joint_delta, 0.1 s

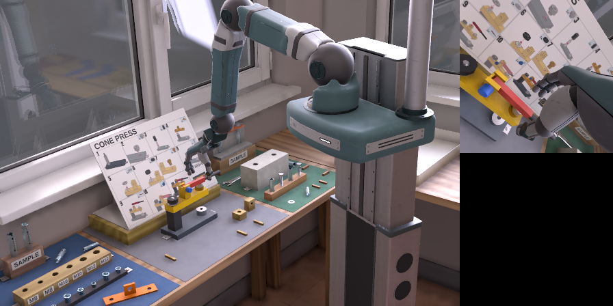R joints 76 68 103 -28 -7, 201 -515 165, -7 -2 -100, 33 -94 0, 66, tips 15 7 124, 24 88 126, 6 89 126. Torso joints 882. Base. Camera 1033 1265 1070, -43 -81 -39, -87 49 -5

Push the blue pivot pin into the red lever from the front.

R500520485495500487t500505500i500493500m500492500 B500500500
